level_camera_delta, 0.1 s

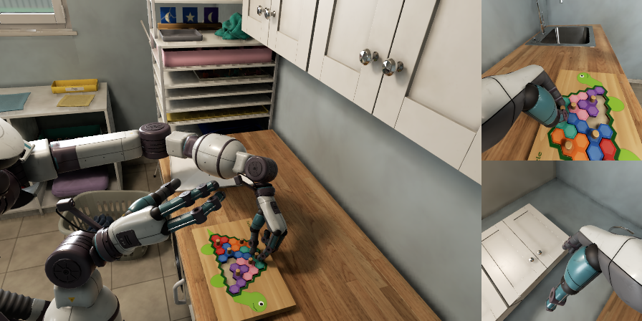R -77 392 512, 66 -19 73, 61 -42 -67, 119, tips 21 -14 152, 30 130 154, 6 130 155. L 90 758 689, -33 89 -31, -71 -1 70, 1, tips 21 -42 153, 24 -73 155, 9 -55 83. Camera 803, 3 53 85, 100 -5 0

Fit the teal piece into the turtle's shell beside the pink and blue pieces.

R500500500t500500500i500500500 L500499500500500500501t500500500i500499500m500500500
